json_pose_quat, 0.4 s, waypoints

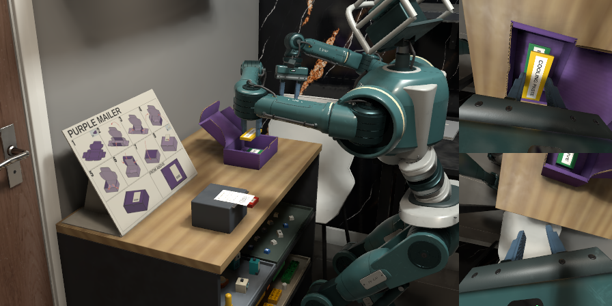R 474 -248 927, -1 20 -98, 82 56 10, 42. L 497 -4 876, 0 0 -100, 99 11 0, 38. Base. Camera -313 1514 1489, 47 -80 -37, -86 -51 -1
{"right": {"position": [0.474, -0.248, 0.927], "rotation": [0.051, -0.459, -0.883, -0.084], "gripper": 0.042}, "left": {"position": [0.497, -0.004, 0.876], "rotation": [0.000, 0.668, 0.744, 0.002], "gripper": 0.038}, "base": [0.000, 0.000, 0.000]}

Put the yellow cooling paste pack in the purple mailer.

{"left": {"position": [0.499, -0.007, 0.818], "rotation": [-0.003, 0.665, 0.747, 0.001], "gripper": 0.001}}
